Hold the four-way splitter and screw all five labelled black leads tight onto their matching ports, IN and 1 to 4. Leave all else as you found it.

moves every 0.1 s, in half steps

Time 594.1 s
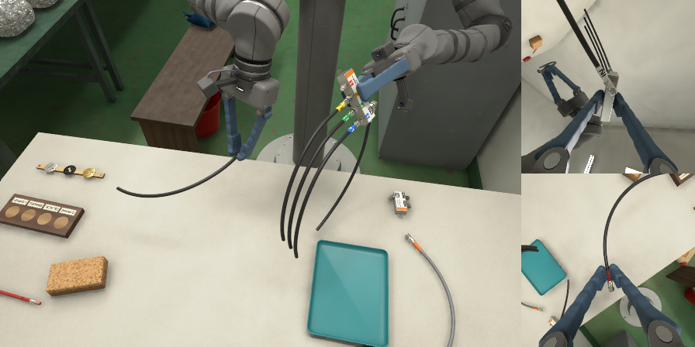C552 R485637373481595477423500564006e464592463 L537609379437485424564434460016e645640474

R502352519495516506500 L421498545500516500500
R503350520494516508500 L395498560500522500500
R503350520494516508500 L377498572500524500500
R502350521494516508500 L373498572498526499500
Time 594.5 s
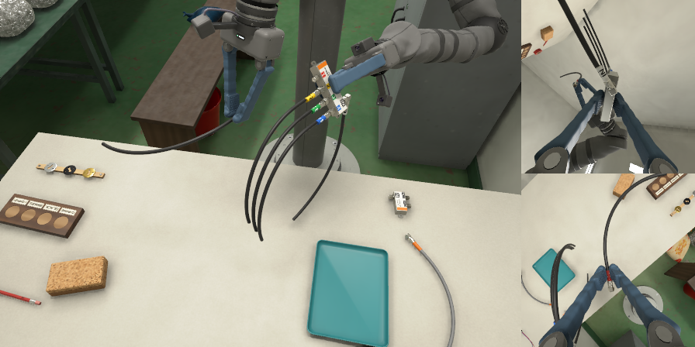C552 R485614376476594475429500571006e465580462 L524609386430485430560434454016e640640471

R505354530495516506500 L388498564498522499500
R509368539495514506500 L411498551500518500500
R517422554495510504500e471432517 L444498534500512500500
R523486564e444460521
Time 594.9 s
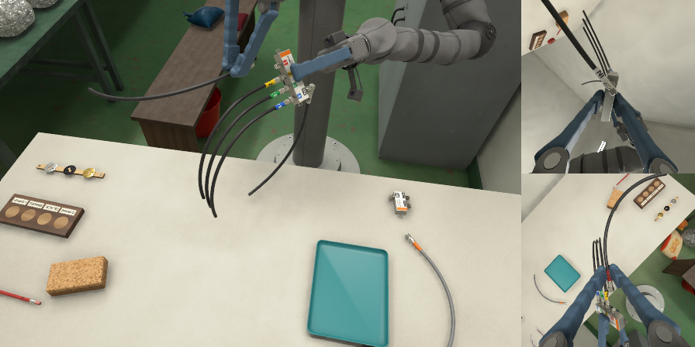C552 R487594381471592474435501576006e466567463 L509609395423485438555434449016e633640468

R523538559499504502500
R520560544
R514552525
hold
